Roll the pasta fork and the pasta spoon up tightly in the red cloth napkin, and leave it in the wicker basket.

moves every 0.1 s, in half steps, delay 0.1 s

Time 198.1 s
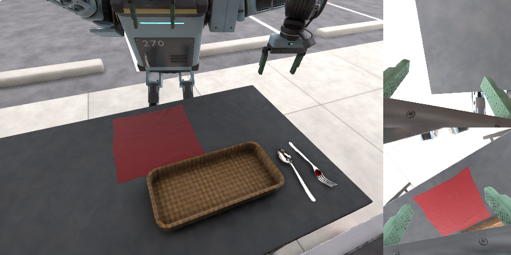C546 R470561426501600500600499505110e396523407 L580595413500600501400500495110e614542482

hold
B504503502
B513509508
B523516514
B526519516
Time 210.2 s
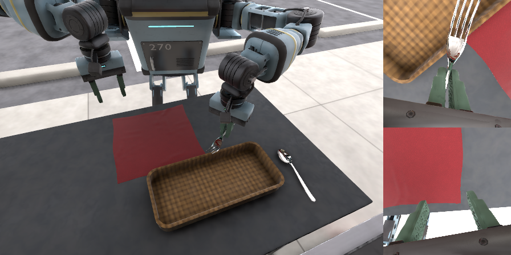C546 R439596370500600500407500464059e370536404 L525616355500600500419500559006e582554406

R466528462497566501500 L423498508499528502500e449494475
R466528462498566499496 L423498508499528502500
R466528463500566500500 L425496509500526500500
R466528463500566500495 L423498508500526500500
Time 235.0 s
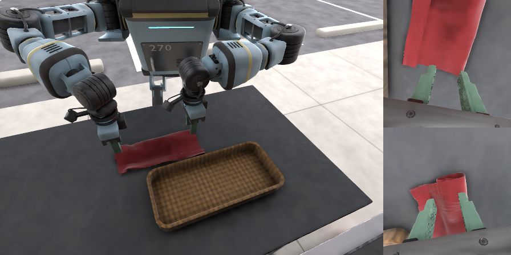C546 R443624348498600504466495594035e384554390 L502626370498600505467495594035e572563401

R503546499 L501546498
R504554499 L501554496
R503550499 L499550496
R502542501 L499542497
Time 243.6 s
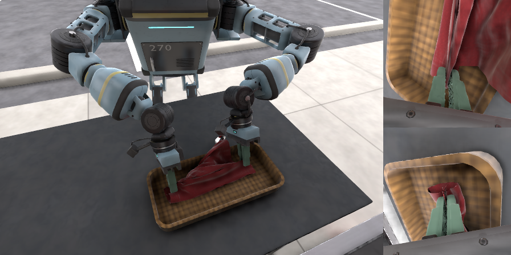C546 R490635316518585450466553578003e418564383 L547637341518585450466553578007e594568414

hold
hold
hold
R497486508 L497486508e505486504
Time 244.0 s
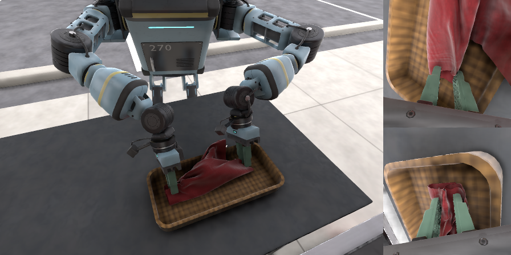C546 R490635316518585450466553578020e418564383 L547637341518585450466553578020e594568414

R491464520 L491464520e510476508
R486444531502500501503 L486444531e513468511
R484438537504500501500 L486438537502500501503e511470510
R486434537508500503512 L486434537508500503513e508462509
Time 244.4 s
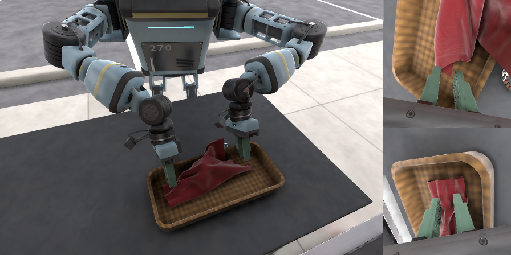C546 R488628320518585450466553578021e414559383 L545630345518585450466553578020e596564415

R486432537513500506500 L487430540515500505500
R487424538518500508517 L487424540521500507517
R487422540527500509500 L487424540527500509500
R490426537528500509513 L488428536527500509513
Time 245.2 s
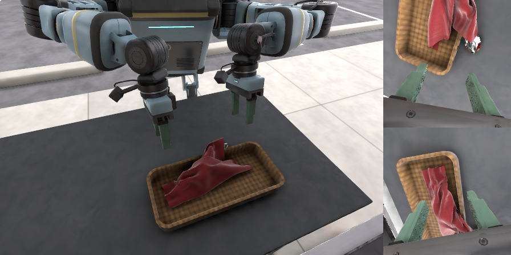C546 R483600335510596473462529588060e410543386 L540602359510596473462529588060e598550418

hold
hold
hold
R475506519503502503496 L497512503503490505500
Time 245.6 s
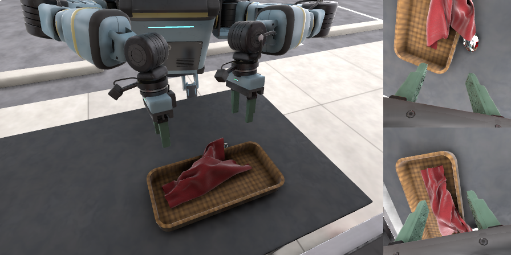C546 R483599335510596474462528588060e410543386 L540602360510596474462528588060e597550418

R448510542509502503490 L494524506508480509496e496508494
R423514561513504504500 L489534509511472510500e492510491
R408516575517504506494e413492522 L485540512513468513497e489516490
R401518583519504506500e408492529 L487546515515464513500
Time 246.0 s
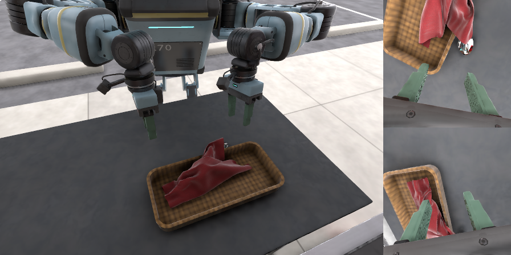C546 R471602345507598480463521591044e400542388 L538607361507598481447520583053e597552417

R401514583519504506494 L487544513517462512500
R403518582519504506500 L485546512518464510500
R407516577519504506497 L486540510514466509497
R424514563515504505500 L491532510511472506500
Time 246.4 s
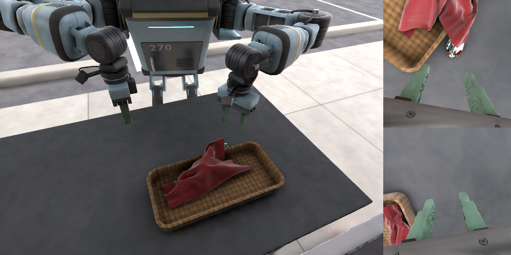C546 R448606364502600495465505594035e377542397 L535618364502600496424504564050e594558414

R447510546511502504500 L493524508509480503500
R473506525 L497512503506490502500
R491502508 L500504500
hold
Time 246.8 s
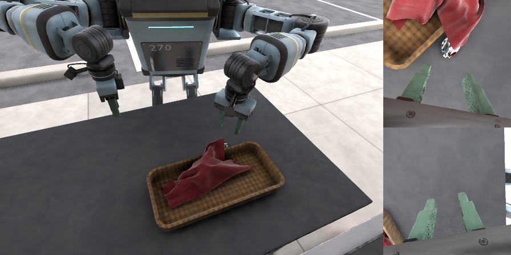C546 R441607370500600499466501594035e370544400 L534621365500600500418500557050e593560413

hold
L499512502484498510500
L499524502468496521497
L499532504455494529500
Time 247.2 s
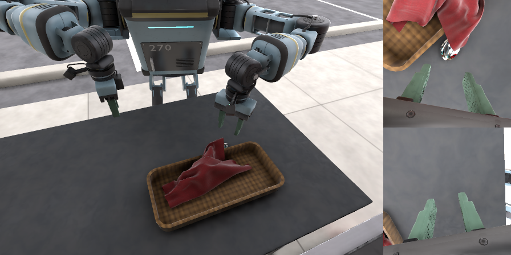C546 R440607370500600500466500594035e370544400 L534623365493599489417501556047e599562418

L497536503449494532500e565536570
L492540499456494530500
L490540492469496523500
L491538489483498513500
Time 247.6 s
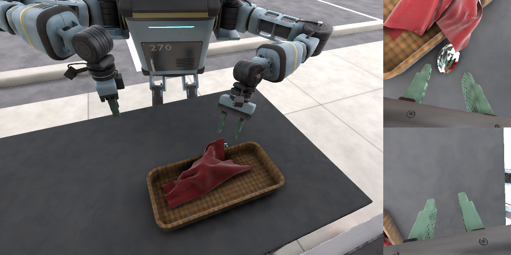C546 R441607370500600500466500594035e370544400 L533630365476589461415500552047e608568428

L490534486492500504500
L490532484
L490530484
L495518490
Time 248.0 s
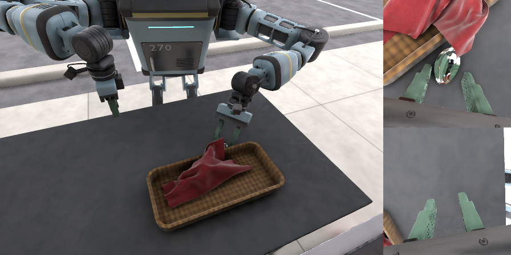C546 R441607370500600500466500594035e370544400 L531638362474586456414500552047e608574429

hold
hold
hold
L500502500508500496496
L500504500516500490493
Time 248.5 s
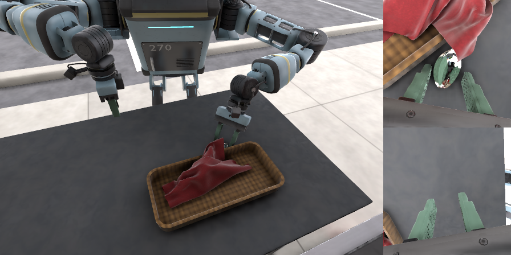C546 R441607370500600500466500594035e370544400 L530639362474586456414500552047e607575428

L498504499518500489500
L500502500516500490500
L500502500510500495500
hold
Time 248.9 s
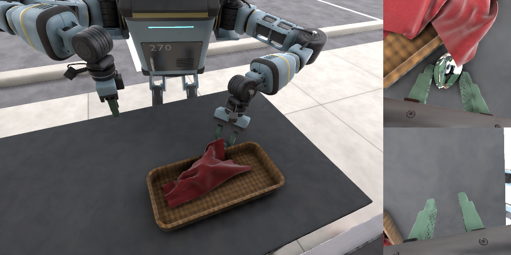C546 R441607370500600500466500594035e370544400 L530640362480592467414500552040e603573422

hold
L500500500501500498480
hold
L500500500500500500500
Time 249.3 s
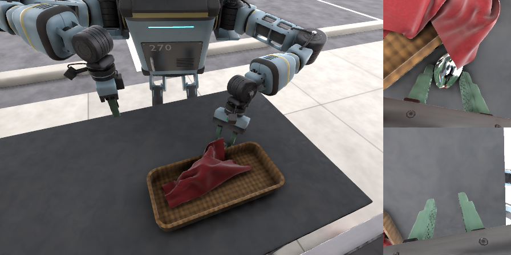C546 R441607370500600500466500594035e370544400 L530640362481593468415500552039e603573422

hold
hold
hold
L506492508508500494500e494484492
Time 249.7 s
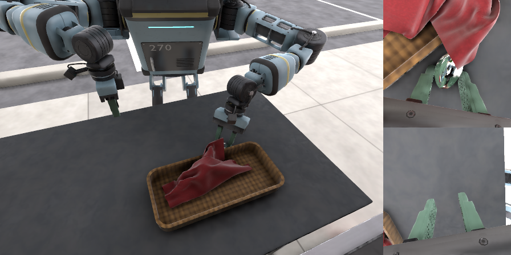C546 R441607370500600500466500594035e370544400 L530640362481593468415500552037e603573422

L510486516518500489500e490474486
L512482521524500485500
L515482526527500483500
L518482529528500484500
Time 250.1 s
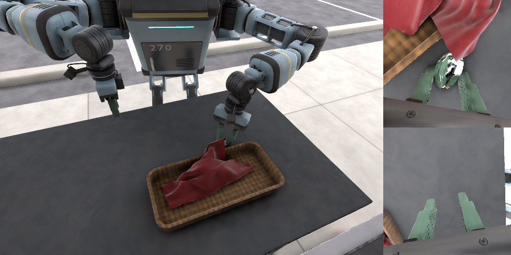C546 R441607370500600500466500594035e370544400 L532637365489597481414500552037e601569420

L520482534528500484500
L523482539527500483500
L525482544524500485500
L529484547521500488500
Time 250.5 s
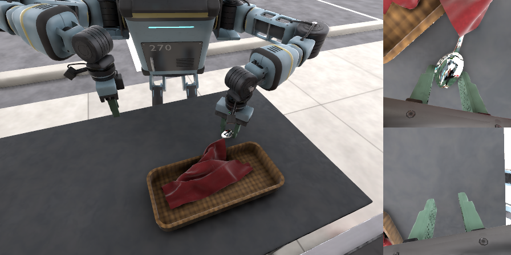C546 R441607370500600500466500594035e370544400 L537633373500600501414500552036e598566417

L530486550516500489500
L533490553511500493500e522486522
L534494556508500496500
L529496547505500497500
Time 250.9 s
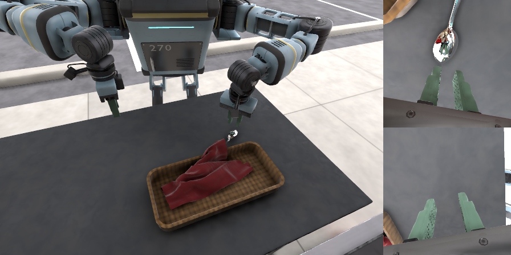C546 R441607370500600500466500594035e370544400 L545631385507599511414500552020e603563422

L515498524
L504500506
hold
hold
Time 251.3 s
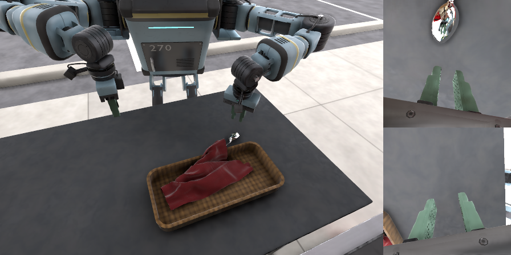C546 R441607370500600500466500594035e370544400 L546630388508599512414500552020e605563424

L496494488494504506500
L491486470485510512503
L488480458480512517500
L487480456477514518500
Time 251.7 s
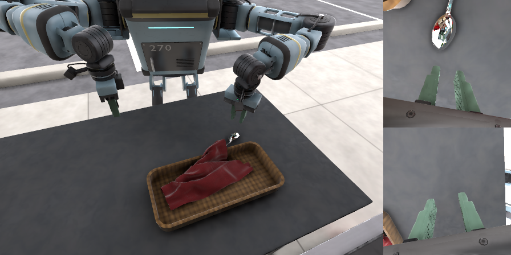C546 R441607370500600500466500594035e370544400 L545628383501600503418499557023e606562426

L485480455477514518500
L485480455477514518503
L487482458478514516500
L488484460479512514500
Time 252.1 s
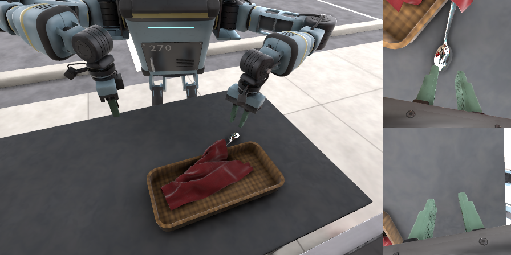C546 R441607370500600500466500594035e370544400 L542624375489599489423498564026e608563428

L492488472484508510500
L497494489
L499498497497500501500
hold
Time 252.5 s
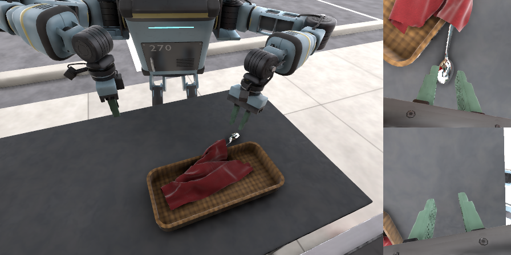C546 R441607370500600500466500594035e370544400 L541622370483597481427500568026e609564429

L500502500500500500495
L494514494496498505500
L485528482488494511495e501514503
L482538477485492512500e498520499
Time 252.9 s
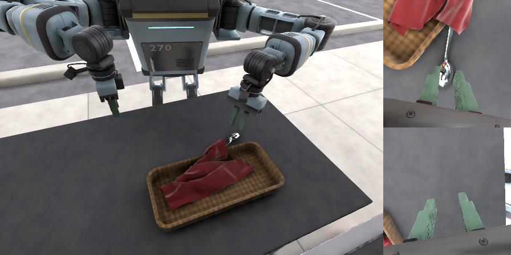C546 R441607370500600500466500594035e370544400 L540624369481596479426500567019e609565430

L482540477488494511500e497522497
L485538482493496508500e496520494
L490530486
L491528489497498501500
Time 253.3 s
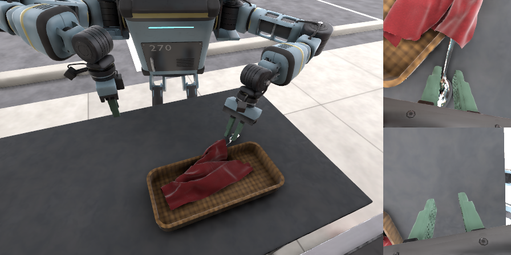C546 R441607370500600500466500594035e370544400 L536632365475592471423500564019e609569429

L492528491
L496520494
hold
hold
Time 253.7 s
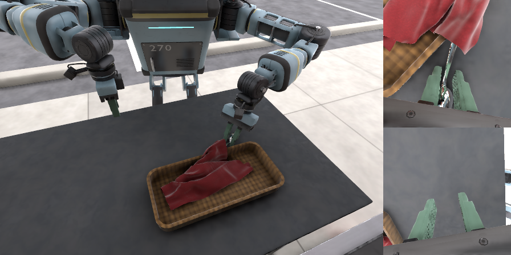C546 R441607370500600500466500594035e370544400 L535637363475592470423500563019e607571427

L500500500500500500481
L500500500
hold
hold
hold
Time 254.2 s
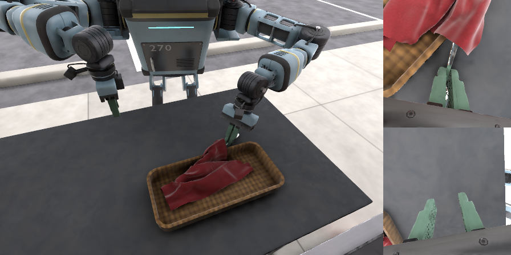C546 R441607370500600500466500594035e370544400 L535637363475592470423500563005e607572427

hold
L506492508511500491500
L511484516523500482500
L520480523526500477500
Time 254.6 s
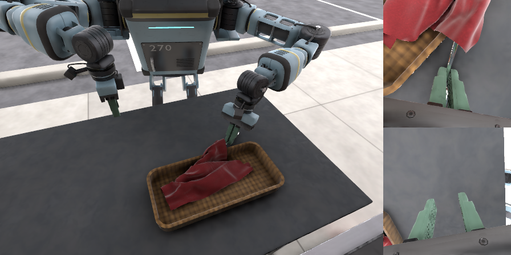C546 R441607370500600500466500594035e370544400 L536635364479594475423500563004e607571426

L528484530527500475500
L532486536523500480500
L535488541520500485500
L539492549512500489500
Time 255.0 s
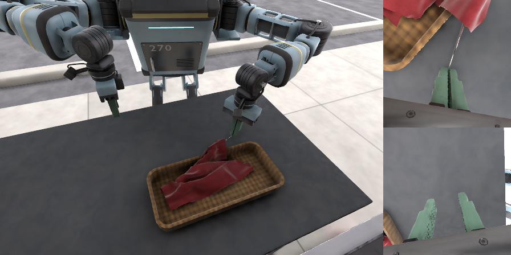C546 R441607370500600500466500594035e370544400 L542632371493599492423500563002e604566423

L541496549506500494500e529490535
L540500551505500497500e532494542
L537506552505500497500e530494542
L534512556506500496500e529500541
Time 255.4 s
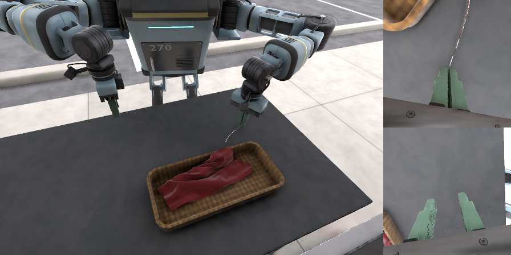C546 R441607370500600500466500594035e370544400 L550631382498600497423500564002e610564430

L531516554506500494500
L527516551506500494500
L525516546506500496500
L514510528505500497500
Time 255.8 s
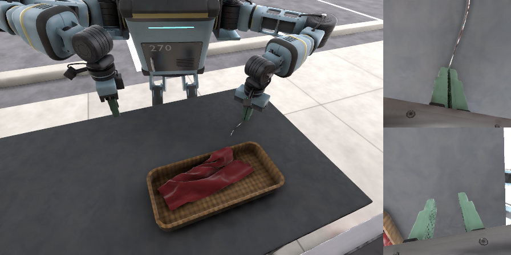C546 R441607370500600500466500594035e370544400 L556635393502600501423500564002e615565438

L505504510
hold
hold
L500504500489500488500
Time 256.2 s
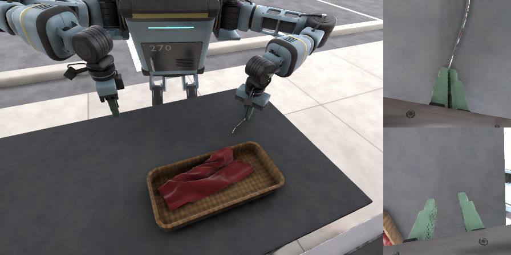C546 R441607370500600500466500594035e370544400 L558636395502600503423500564002e616566440

L500508500479500474500
L500510500471500465500
L500510500468500462500
L498508499473502468500
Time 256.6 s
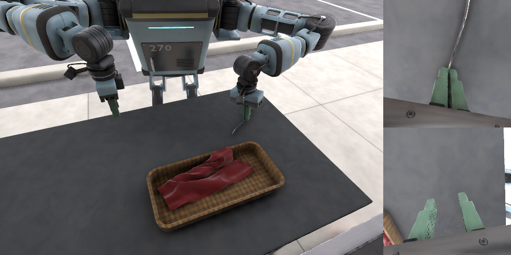C546 R440607370500600500466500594035e370544400 L558637395525595484426530561002e612567434

L498508499482500479520
L501508498490500491500
hold
hold
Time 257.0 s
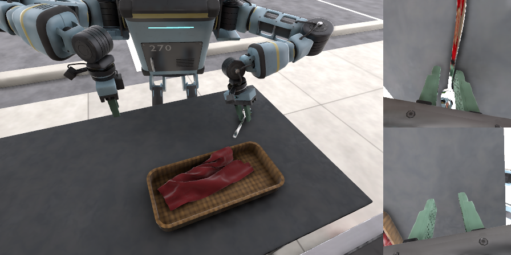C546 R441607370500600500466500594035e370544400 L558638395535591476430542558022e610568430

L499496502
L491472503508502509500e503476505
L480446498515504518500
L475432467519512519503
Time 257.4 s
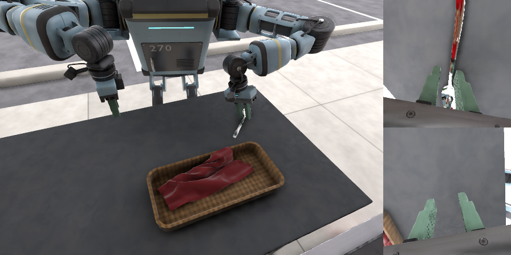C546 R441607370500600500466500594035e370544400 L556633395529594480429535561022e611564431

L477434429520520517505
L478440400518526514500
L481446386517530512503
L481458380515532511500e454478449
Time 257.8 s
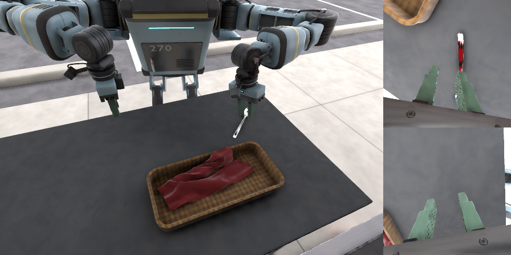C546 R441607370500600500466500594035e370544400 L551620376515598490438518577030e606558425

L481472378513532513503
L483488381511532512500
L484500387511532512500
L486502403510526509500
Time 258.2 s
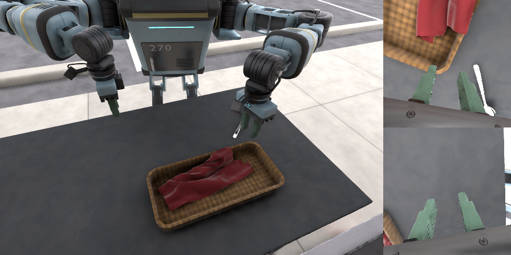C546 R441607370500600500466500594035e370544400 L548616354505600496454506589033e596557416

L490502423506520508500
L494502454503514505500
L499502483500506500503
hold
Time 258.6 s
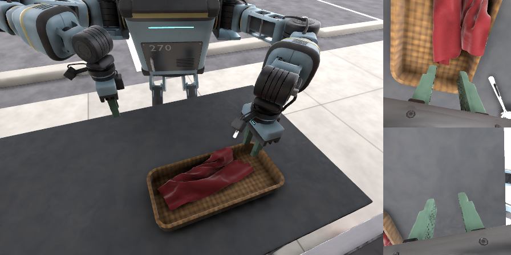C546 R441607370500600500466500594035e370544400 L546616340499600501466499594035e584560407

hold
hold
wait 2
L495500503 B502500502
L488500504500502500500e498496499 B505500505
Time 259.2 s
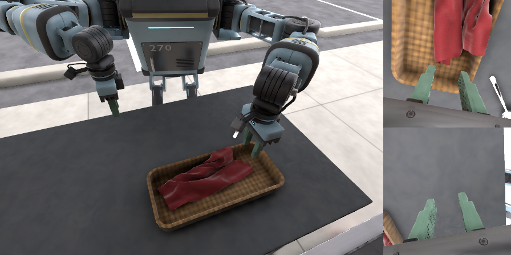C546 R441607370500600500466500594035e370544400 L546616340500600500466500594036e584560407

L481502506500504500500e499492502 B507500508
L478502510500504500500 B509500510
L473500512500504500500 B512500512
L468500513502506501500 B514500514
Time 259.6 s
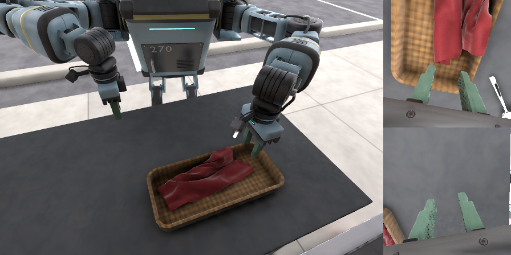C546 R443607367500600500464500593035e372544396 L546616340500600500466500594036e585559406

L466502514502506501500 B514500515
L463502515500506500500 B515500515
L465500518500506500500 B515501516
L465500516500506500500 B515501516
